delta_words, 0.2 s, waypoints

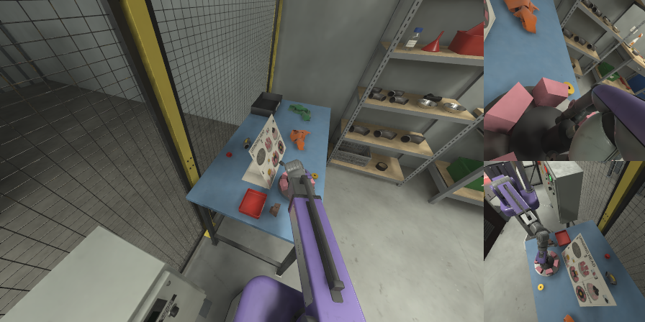R 323 748 561, 0 100 0, 83 0 55, 35, tips 15 19 122, 24 68 123, 6 69 123, -8 28 64, -17 31 56. Base. Camera 837, 0 72 70, 100 0 0

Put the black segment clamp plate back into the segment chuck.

R up 26 open 16t500493500i500511500m500510500r500500507l500500508 B500500500
